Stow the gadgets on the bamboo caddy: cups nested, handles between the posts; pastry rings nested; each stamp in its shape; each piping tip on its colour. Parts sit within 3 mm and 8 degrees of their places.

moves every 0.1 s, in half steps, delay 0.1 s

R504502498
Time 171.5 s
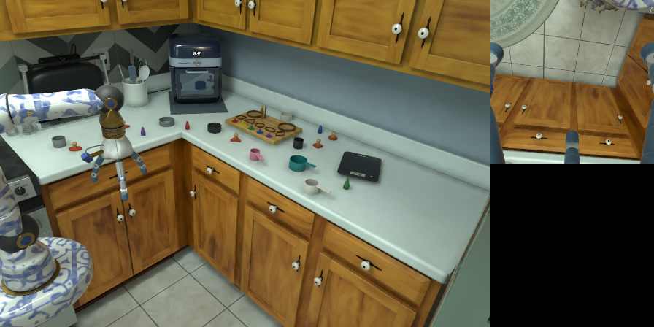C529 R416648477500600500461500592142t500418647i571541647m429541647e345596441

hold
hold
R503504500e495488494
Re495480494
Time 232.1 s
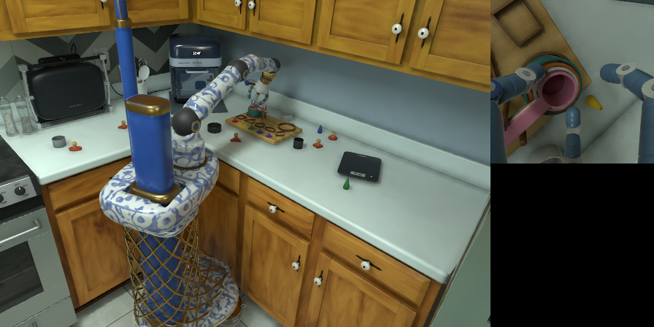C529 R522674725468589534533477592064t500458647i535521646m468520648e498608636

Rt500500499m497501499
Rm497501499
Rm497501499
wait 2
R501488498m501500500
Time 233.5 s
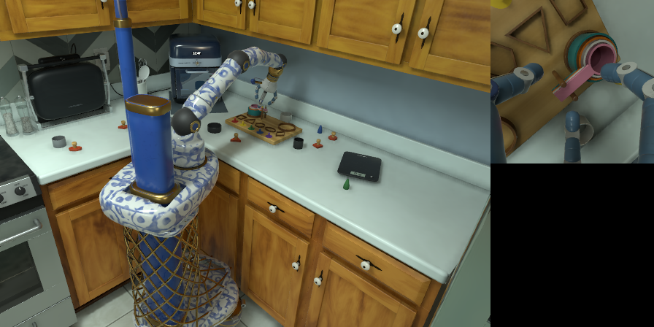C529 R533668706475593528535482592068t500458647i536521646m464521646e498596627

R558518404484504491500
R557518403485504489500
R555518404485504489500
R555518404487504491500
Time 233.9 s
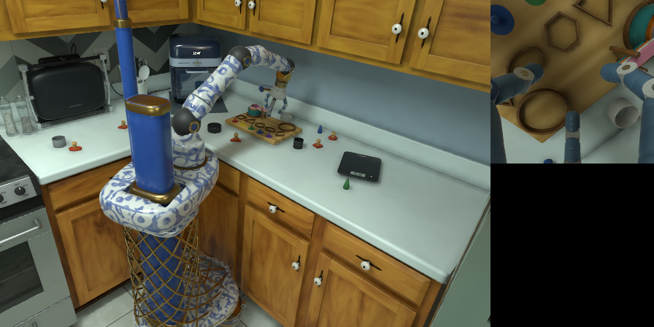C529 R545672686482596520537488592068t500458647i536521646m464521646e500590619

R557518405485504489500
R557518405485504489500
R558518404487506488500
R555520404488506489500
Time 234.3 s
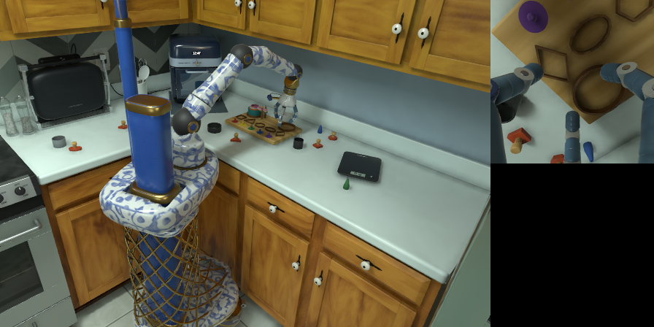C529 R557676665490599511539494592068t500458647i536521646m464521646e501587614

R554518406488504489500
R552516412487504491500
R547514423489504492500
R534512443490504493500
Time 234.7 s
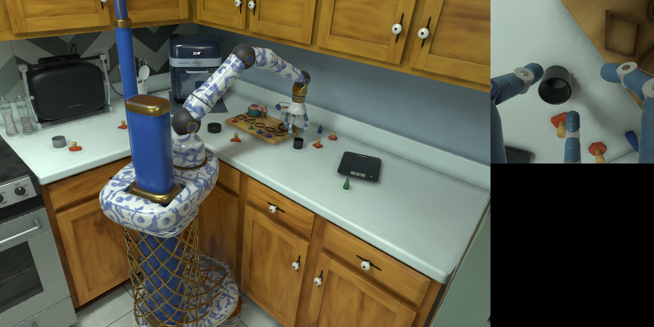C529 R569680646497600503542498591068t500458647i536521646m464521646e504586609

R520506465495502494500
R509502484
hold
hold
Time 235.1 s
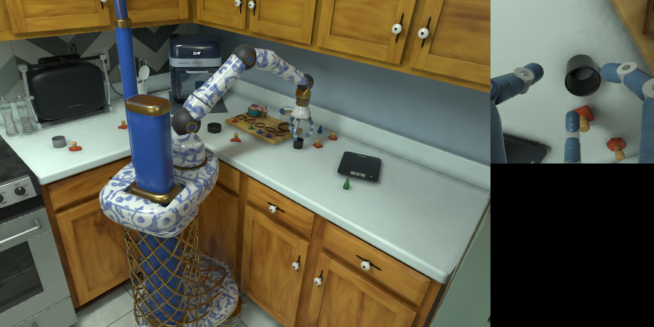C529 R573681639500600500543500590068t500458647i536521646m464521646e505586607

R500500500
hold
R498508499
R497516500
R499528502
R500536500
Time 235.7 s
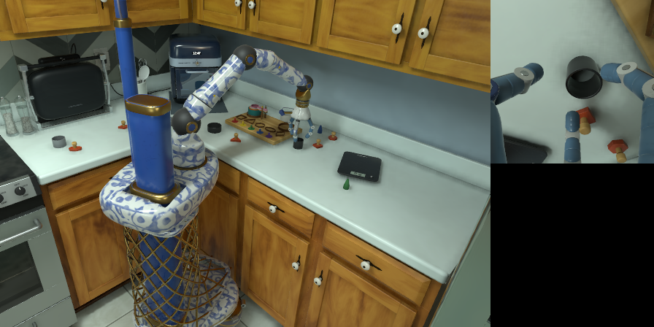C529 R573683639500600500543500590068t500458647i536521646m464521646e505587607

R500532500
R500522500
hold
R500504500
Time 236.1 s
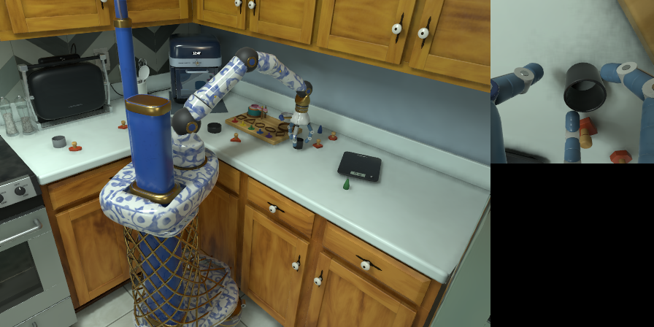C529 R573689639500600500543500590068t500458647i536521646m464521646e507589608

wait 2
Ri497498500m503497500
Ri497499501m503498501
Ri497499501m503498501
Ri497498501m503498501
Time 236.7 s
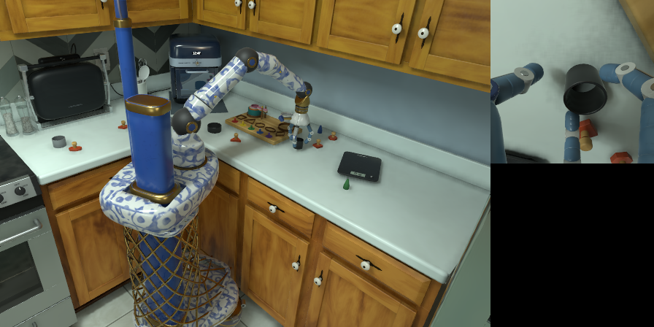C529 R573690639500600500543500590065t500458647i534520646m466520647e507589608

Ri496498500m504498500
Ri496497500m505497500
Ri496497500m505497500
Ri496498500m505497499
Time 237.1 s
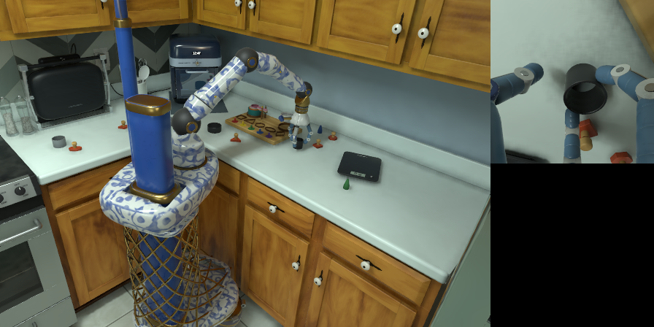C529 R573690639500600500543500590060t500458647i531518647m469518647e507589608

Ri495498499m506497498
Ri493499499m507498499
Rm507499498
Ri492500498m508500498
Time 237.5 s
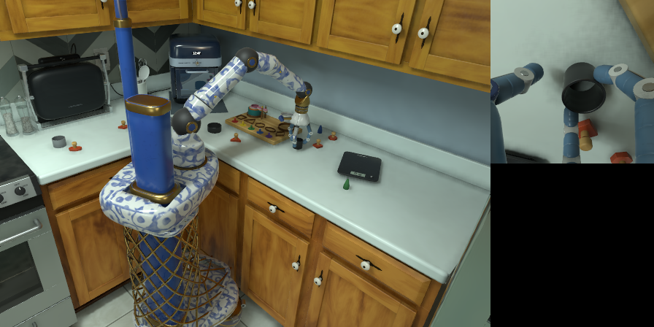C529 R573690639500600500543500590057t500458647i530516647m471515647e507589608

R500498500i492501498m508501498
R500488500
R499478502
R496464512
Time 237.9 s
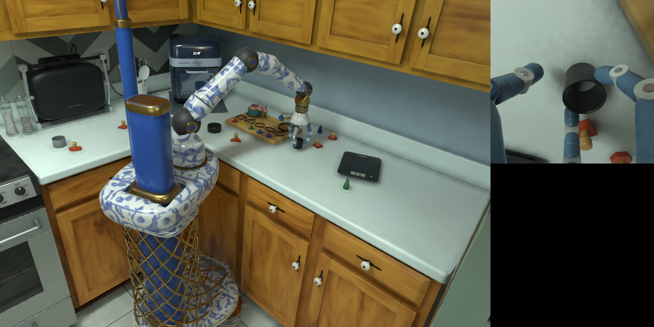C529 R573689639500600500543500590057t500458647i530518647m471516647e507589608

R494454528
R489450549
R483454567
R481470580
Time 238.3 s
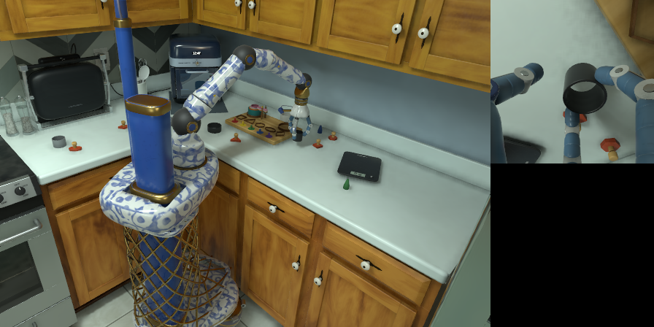C529 R571680645500600500543500590058t500458647i530518647m471517647e504587609

R481486587
R479498593500500503500
R477502595
R481506583
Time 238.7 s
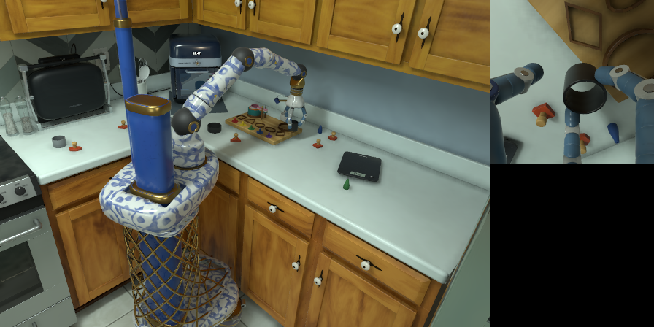C529 R567676663500600500543500590058t500458647i530518647m471517647e503592617

R484508565
R489508542
R493506527
R497504518
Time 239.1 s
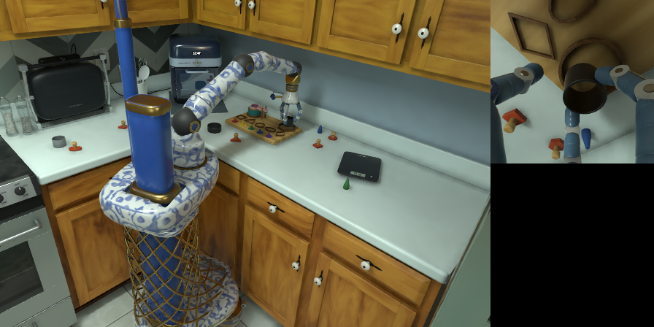C529 R564678677499600500543501590058t500458647i530518647m471517647e503599625

R499504512
R500502507
hold
hold
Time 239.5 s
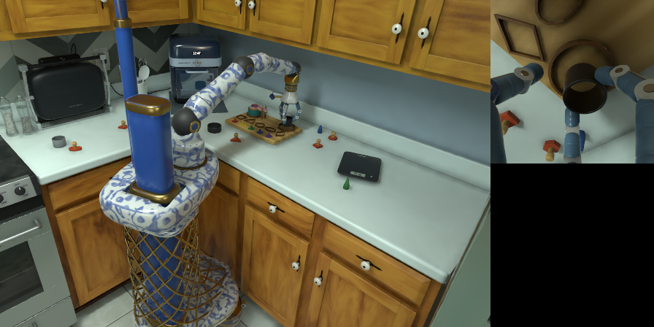C529 R563679680499600500543501590058t500458647i530518647m471517647e504601626

R500500500
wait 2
R497506498
R495514496497500500500
R497514498
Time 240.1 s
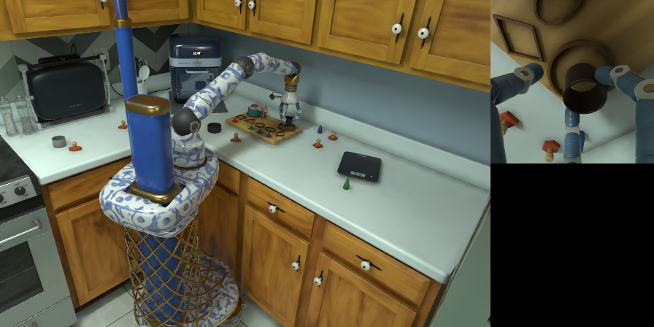C529 R563679680499600500543500590058t500458647i530518647m471517647e503601626

R500512500
R501508498
R500506497
R500506500
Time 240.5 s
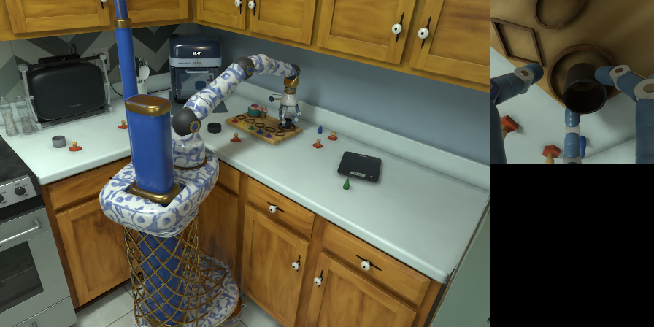C529 R563682679499600499543502590058t500458647i530518647m471517647e504602627

R500506500
hold
hold
hold
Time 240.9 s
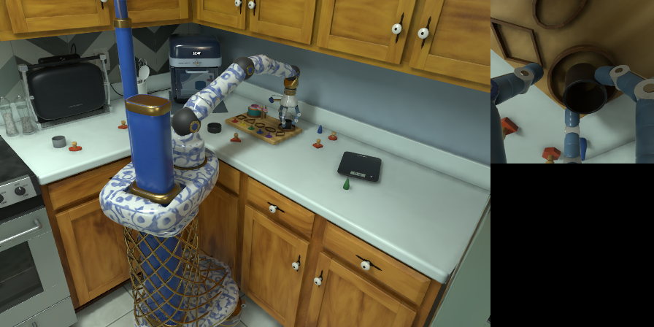C529 R563683679499600499543501590058t500458647i530518647m471517647e504602627

Ri505503501m495503501
Ri506503501
Ri506503501m494503501
Ri505502500m496502500
Ri503501499m497502499
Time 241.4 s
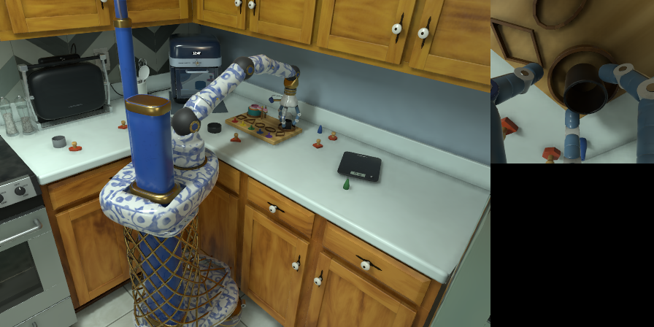C529 R563683679499600499543501590064t500458647i535521648m467519648e504602627

Ri502501499m497502499
Ri503501499m497502499
Ri503502499m496502499
Rm496502499
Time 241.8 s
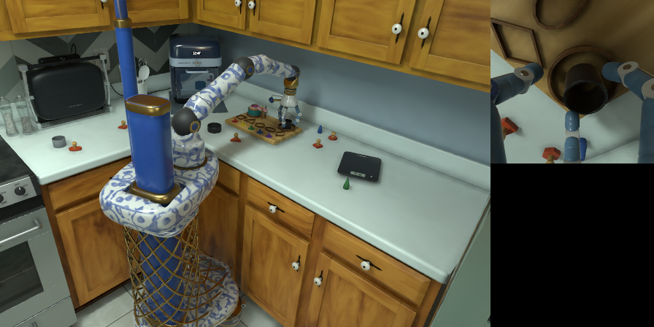C529 R563683679499600499543502590069t500458647i538522647m463521647e504602627

Rm497502500
hold
hold
R499488502t500495500
R496476499
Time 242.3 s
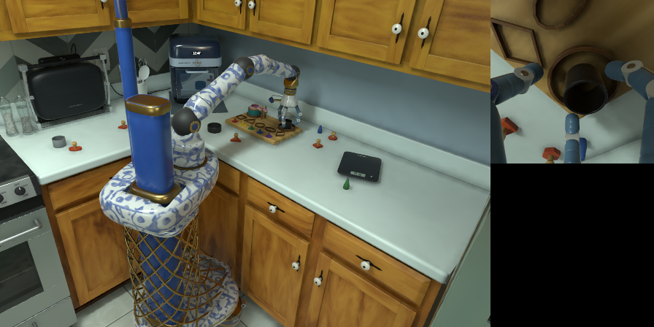C529 R563683679499600499543502590074t500458647i540524647m459524647e504602627

R481468496
R464466491499500502500
R436474485496500502500
R413484481495500504500
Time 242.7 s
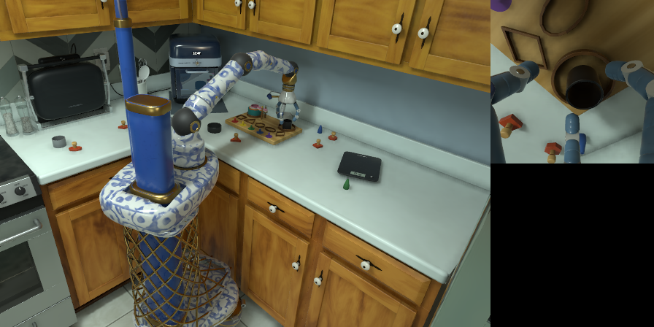C529 R559677678499600499543502590077t500453647i540524647m459524647e501597626

R398492477495500504500
R393496476493500502500
R392500475492500504500
R389502476492500504500
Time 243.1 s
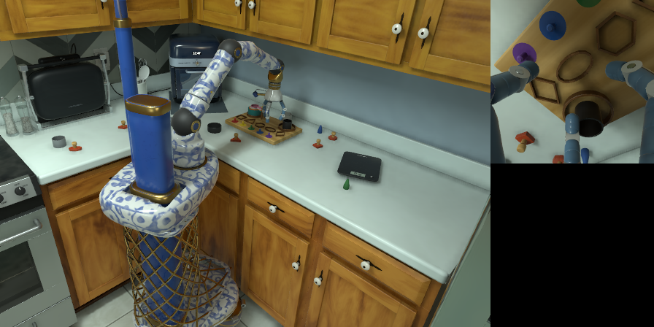C529 R539675674497600496543505590078t500453647i540524647m459524647e488583621

R390502474492500504500
R392500475492500504500
R392500478494500505500
R391502477494500505500
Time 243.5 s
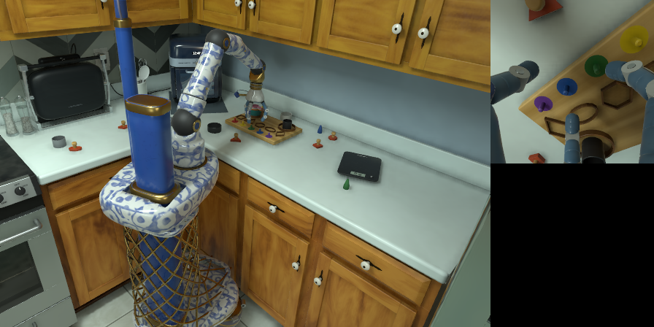C529 R516676669496599491543510590078t500453647i540524647m459524647e477574616

R392502475492500504500
R392502475492500504500
R392502478492500504500
R392502478494500505500
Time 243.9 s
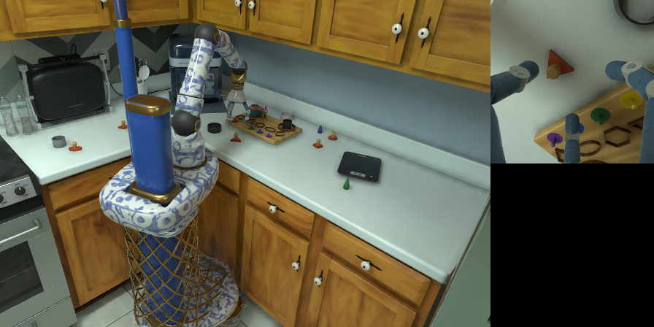C529 R494676664494599487542515589078t500453647i540524647m459524647e467568611

R393502476494500505500
R392500475495500504500
R391500477493500502500
R391502477492500504500
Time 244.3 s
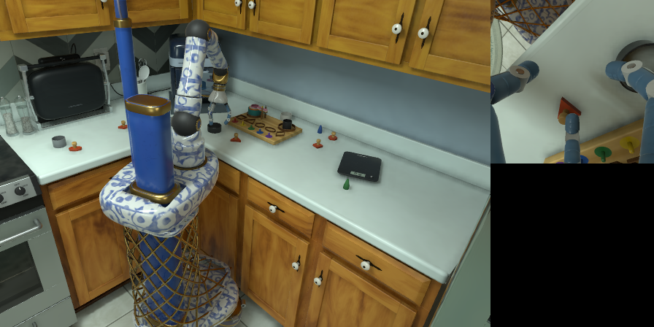C529 R471676659492598483542519589078t500453647i540524647m459524647e459565607

R392502478494500505500
R395502478494500505500
R393500476494500505500
R392502478494500505500
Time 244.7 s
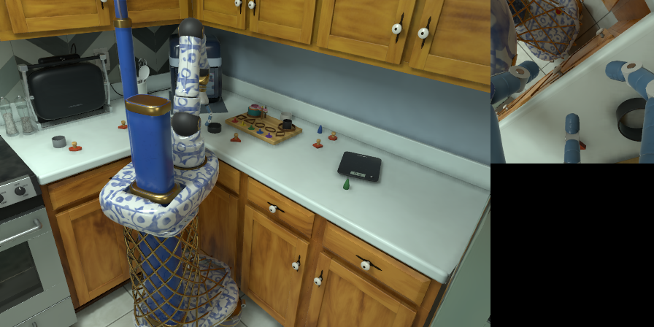C529 R448677654490597478542524588078t500453647i540524647m459524647e454564604

R392502478495500504500
R392502478495500504500
R392502478494500505500
R392502478494500505500
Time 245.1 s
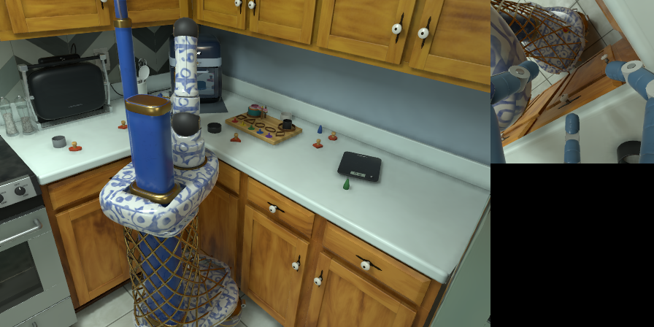C529 R425677649488596474541528587078t500453647i540524647m459524647e448564604

R392502478494500505500
R392502478495500504500
R392500478495502504500
R392500478494502505500
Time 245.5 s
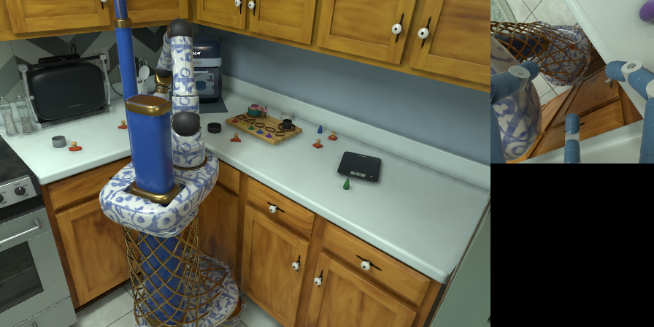C529 R403678644486594470540533585078t500453647i540524647m459524647e442565608

R391502480494500505500
R389502478494500505500
R389502478495500506500
R389500478495500506500
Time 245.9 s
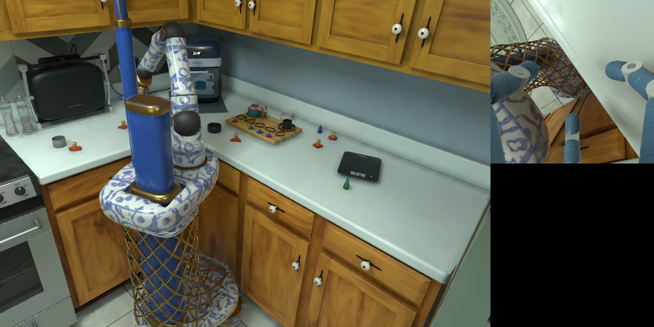C529 R380678639485593465540538584078t500453647i540524647m459524647e434569614

R391502480495502504500
R391502480495502504500
R392502478495500506500
R392500478495500506500
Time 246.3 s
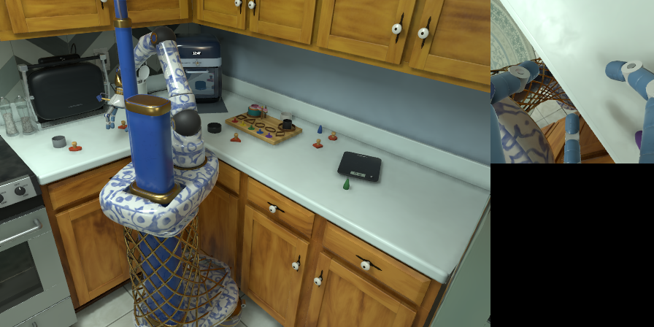C529 R357678634483591462539542582078t500453647i540524647m459524647e424575619

R389502478495500504500
R388502480495502504500
R391502480495502506500
R391502480495502506500
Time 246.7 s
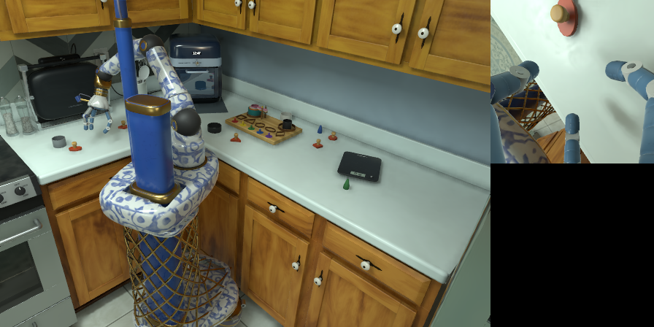C529 R334679628482589458538546580078t500453647i540524647m459524647e411585622

R389502478494500505500
R391502480495500504500
R399502483496502505500
R412502485496502505500
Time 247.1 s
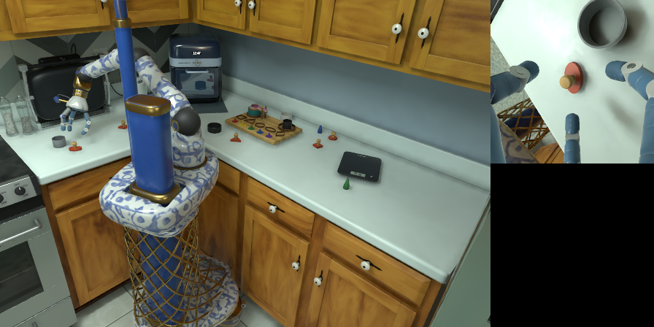C529 R312679623480586454537550578078t500453647i540524647m459524647e396598622

R435502490496502505500
R459502495
R481500499
hold
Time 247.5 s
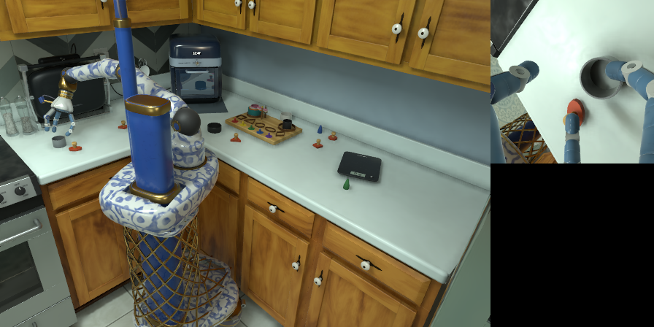C529 R298679620478585452537553577078t500453647i540524647m459524647e386611620

hold
hold
R493504502
R486512505
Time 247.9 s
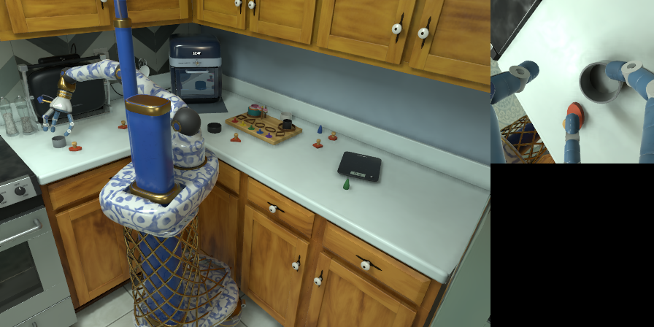C529 R297679620478585452537553577078t500453647i540524647m459524647e385612619

R486530505
R492542504
R498538503
R500526500
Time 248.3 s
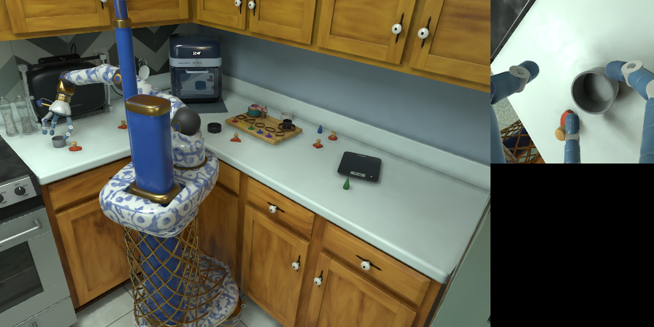C529 R295685621478585452537553577078t500453647i540524647m459524647e383618619

hold
R500504500
hold
hold
Ri495497500m505497500
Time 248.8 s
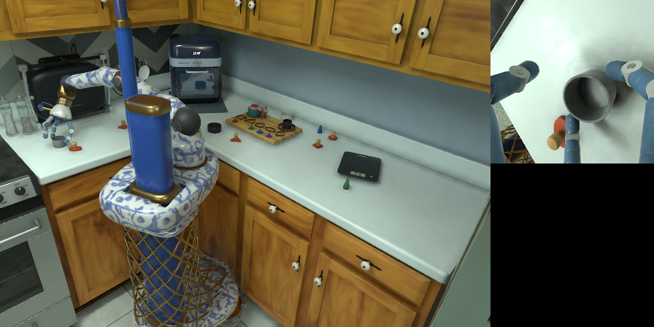C529 R294689621477585452537553577078t500453647i540524647m459524647e383619620

hold
Rm505497500
Ri496497500m505497500
Ri496497500m504497500
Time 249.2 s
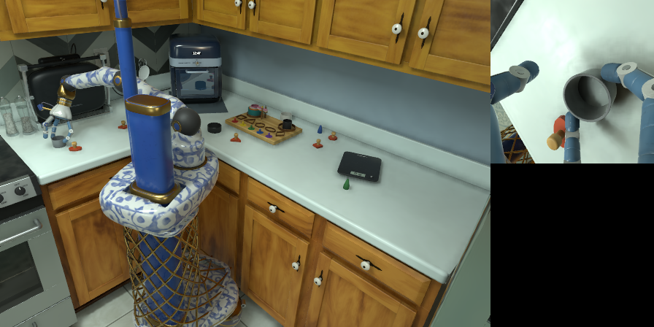C529 R294688621477585452537553577071t500453647i536521647m464521647e383619620

Ri496497500m504497500
Ri496498500m505497500
Ri495499500m506498499
Ri494499499m507499499
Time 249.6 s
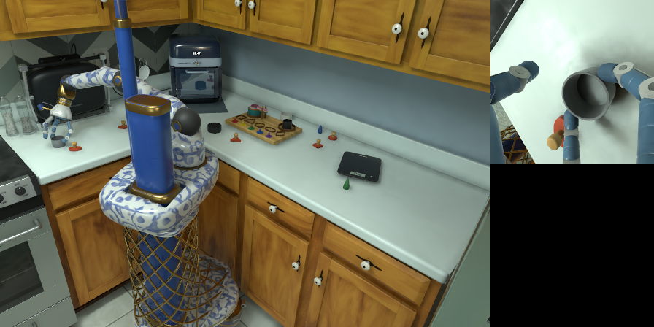C529 R294688621477585452537553577067t500453647i535519647m466518647e383619620

Ri492500499m508500499
Rm508501499
Ri492501499
R502496501
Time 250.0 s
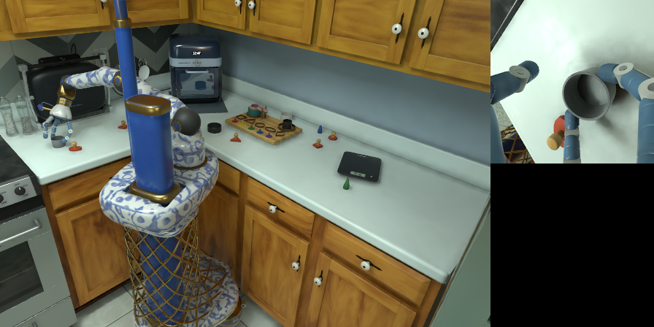C529 R294688621477585452537553577067t500453647i534520647m467519647e383619620

R502486501
R504474501500498500500
R520462503500496500500
R538454508500494500500
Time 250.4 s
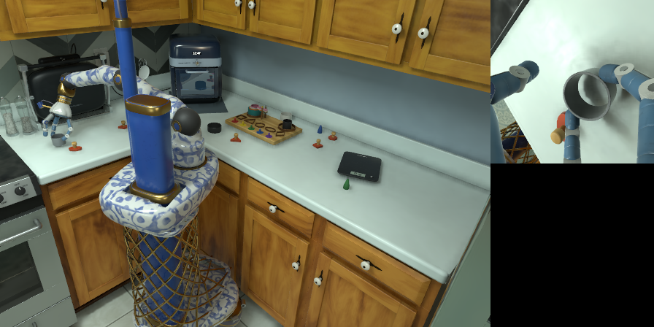C529 R295685621478585452536553577068t500453647i534521647m467519647e383618620

R564452515499490502500
R584456517498488499500
R599468521498486499500
R608482522498484499500
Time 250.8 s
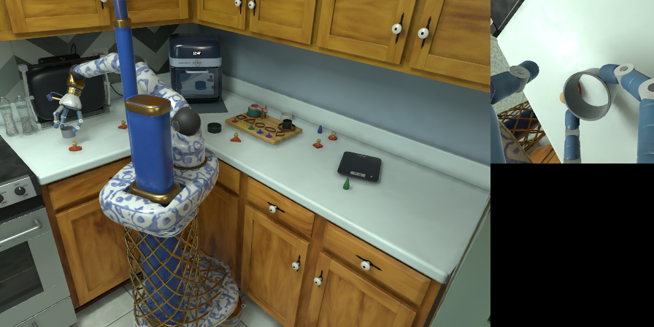C529 R309676625480585451531553579068t500453647i534521647m467519647e392604623

R609494523498482499500
R611496524500482497500
R612496523500482497500
R614496524500482497500
